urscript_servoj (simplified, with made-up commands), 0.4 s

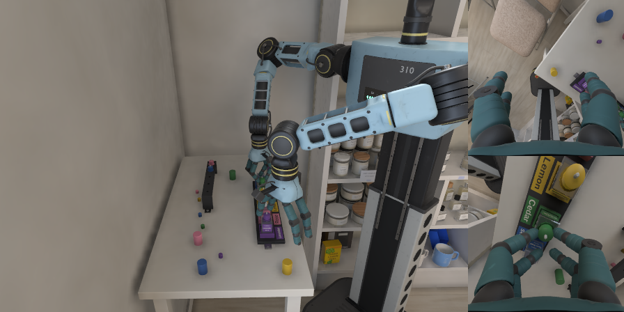R joints -4 94 -46 123 -118 47 -126, 266 -385 94, -1 1 -100, 98 -21 -1, 18, tips 18 -18 130, 19 17 130, -19 13 129, -19 -13 129. L joints 101 3 -120 68 -68 67 -32, 520 0 242, 0 0 -100, 0 -100 0, 112, tips 19 66 131, 19 -66 131, -19 -66 131, -19 66 131. Torso joints 895. Base. Camera 958 430 741, -51 -73 -46, -81 59 -4
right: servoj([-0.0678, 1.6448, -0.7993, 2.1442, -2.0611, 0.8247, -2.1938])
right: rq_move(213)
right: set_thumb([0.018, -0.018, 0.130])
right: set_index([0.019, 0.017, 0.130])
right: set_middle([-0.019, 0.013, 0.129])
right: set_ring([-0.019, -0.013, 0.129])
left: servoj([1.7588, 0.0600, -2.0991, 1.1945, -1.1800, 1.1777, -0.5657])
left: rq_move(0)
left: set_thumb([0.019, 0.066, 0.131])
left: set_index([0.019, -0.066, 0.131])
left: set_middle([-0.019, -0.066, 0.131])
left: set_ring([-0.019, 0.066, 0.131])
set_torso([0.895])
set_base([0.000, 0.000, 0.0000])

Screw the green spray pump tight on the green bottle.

right: servoj([-0.0637, 1.6610, -0.8288, 2.1718, -2.0957, 0.8049, -1.7374])
right: rq_move(252)
right: set_thumb([0.018, -0.006, 0.127])
right: set_index([0.019, 0.001, 0.124])
right: set_middle([-0.019, 0.000, 0.125])
right: set_ring([-0.019, 0.000, 0.124])
left: servoj([1.7594, 0.0611, -2.0993, 1.1967, -1.1804, 1.1770, -0.5649])
set_base([0.000, 0.000, -0.0002])
